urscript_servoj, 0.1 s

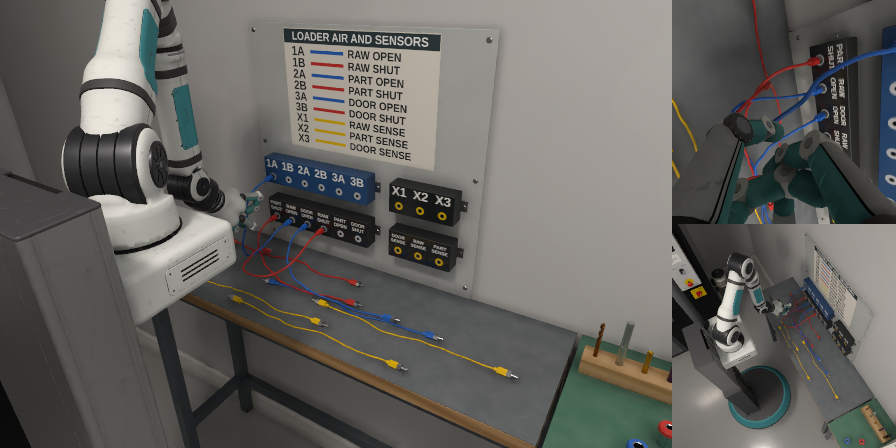R joints -34 39 141 24 -45 71, 482 197 1070, 70 12 -70, 38 -90 23, 21, tips 0 -14 145, -14 4 120, 15 22 108, -9 12 146, 20 7 92. Torso joints 933. Base. Camera -322 -642 1646, 73 51 -46, 56 -83 -4
servoj([-0.5920, 0.6762, 2.4540, 0.4255, -0.7848, 1.2431])
rq_move(221)
set_thumb([0.000, -0.014, 0.145])
set_index([-0.014, 0.004, 0.120])
set_middle([0.015, 0.022, 0.108])
set_ring([-0.009, 0.012, 0.146])
set_little([0.020, 0.007, 0.092])
set_torso([0.933])
set_base([0.000, 0.000, 0.0000])

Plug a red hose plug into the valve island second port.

servoj([-0.5538, 0.8276, 2.4688, 0.2274, -0.9622, 1.3018])
rq_move(220)
set_index([-0.015, 0.005, 0.118])
set_middle([0.016, 0.022, 0.108])
set_ring([-0.009, 0.011, 0.146])
set_little([0.020, 0.007, 0.093])
set_base([0.000, 0.000, 0.0001])
